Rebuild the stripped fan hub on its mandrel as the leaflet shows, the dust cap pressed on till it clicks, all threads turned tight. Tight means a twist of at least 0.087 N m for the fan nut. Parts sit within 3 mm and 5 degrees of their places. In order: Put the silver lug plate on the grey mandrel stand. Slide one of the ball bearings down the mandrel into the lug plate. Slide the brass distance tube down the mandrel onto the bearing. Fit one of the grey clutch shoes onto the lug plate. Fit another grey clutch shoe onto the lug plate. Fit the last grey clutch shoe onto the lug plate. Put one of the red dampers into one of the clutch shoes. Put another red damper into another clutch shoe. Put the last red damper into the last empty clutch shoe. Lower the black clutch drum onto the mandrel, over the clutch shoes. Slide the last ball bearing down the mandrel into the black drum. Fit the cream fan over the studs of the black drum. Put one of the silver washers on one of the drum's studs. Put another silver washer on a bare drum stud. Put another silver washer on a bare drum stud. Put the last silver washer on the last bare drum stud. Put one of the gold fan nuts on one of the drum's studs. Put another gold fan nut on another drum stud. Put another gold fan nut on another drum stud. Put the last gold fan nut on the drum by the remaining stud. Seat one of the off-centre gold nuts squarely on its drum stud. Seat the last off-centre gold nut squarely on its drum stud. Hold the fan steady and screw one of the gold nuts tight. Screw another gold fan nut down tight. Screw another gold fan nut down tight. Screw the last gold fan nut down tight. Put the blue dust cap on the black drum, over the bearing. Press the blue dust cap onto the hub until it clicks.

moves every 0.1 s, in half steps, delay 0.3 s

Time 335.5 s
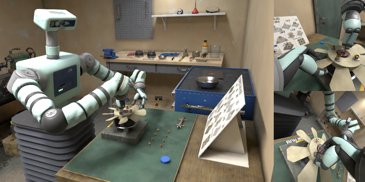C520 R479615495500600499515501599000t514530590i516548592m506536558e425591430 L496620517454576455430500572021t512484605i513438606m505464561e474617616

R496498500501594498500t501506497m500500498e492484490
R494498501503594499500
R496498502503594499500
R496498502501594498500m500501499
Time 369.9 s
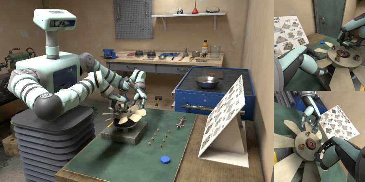C520 R478616494500600500600500498000t515530590i515548592m506536554e425574426 L496620517454576455430500572020t513484605i513438606m505464561e474617616

hold
hold
R497496501500484500500t500503499i500497498
R499496502500464500500t499500500i500500501
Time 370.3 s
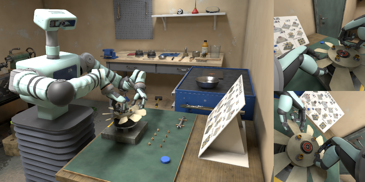C520 R478616494500600500591500458000t515530590i515548592m506537553e432566433 L496620517454576455430500572020t513484605i513438606m505464561e474617616

R497498501500434500500t500499500i500501500
R497498501500408500500t500498500i500502500e441566450
R498498499500396500500t500497500i499503500
R499498497500392500500
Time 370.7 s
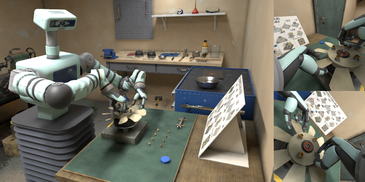C520 R478616495500600500596500470001t515529591i515548592m506537553e430569431 L496620517454576455430500572020t513484605i513438606m505464561e474617616

R500498500501392498500t500499500i499503500
R500498500503392499500i500502499m500499504
R499498502502392501500m500500505e514528516
R500498504502394501500m500500506
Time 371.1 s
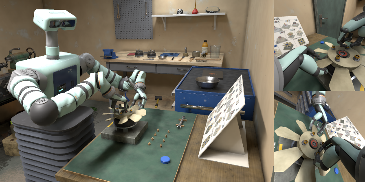C520 R478616495499600499590502544004t514527590i515551593m506537553e419580422 L496620517454576455430500572020t513484605i513438606m505464561e474618616

R500498504502394501500m500500505
R498498503500400500500m500500504
R496496502500436500500m500500503
R496496502
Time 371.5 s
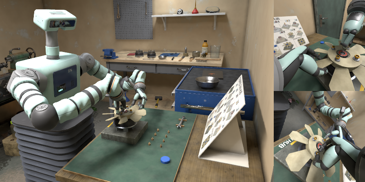C520 R478616495500600499529501596005t514527590i515553592m506537558e421584424 L496620517454576455430500572020t513484605i513438606m505464561e474618616

Ri500499500
hold
Rt500502500i500497500
Rt500504500i500495500
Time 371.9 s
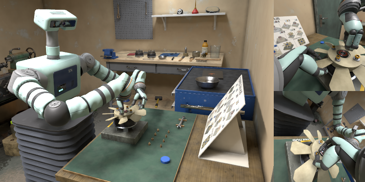C520 R478616495500600500481500598005t514527590i515553592m506537562e428584430 L496620517454576455430500572020t513484605i513438606m505464561e474618616

Rt500504500i501495500
Rt500503500i501495500
Rt500498500i500499500
Rt500501499i500497498
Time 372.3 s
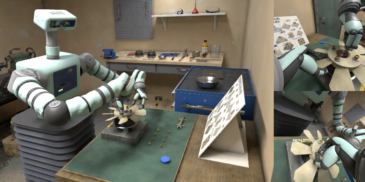C520 R478616495500600500481500598001t514529590i515549592m506537562e428584430 L496620517454576455430500572020t513484605i513438606m505464561e474618616

Rt501503498i501496497m500500498
R498498499500504500500t501503498m500500497
R498498499500516500500t501504499i501495498
R497498498500548500500t501504498i501494497m500500497
R498498496500578500500t501505498m500500497
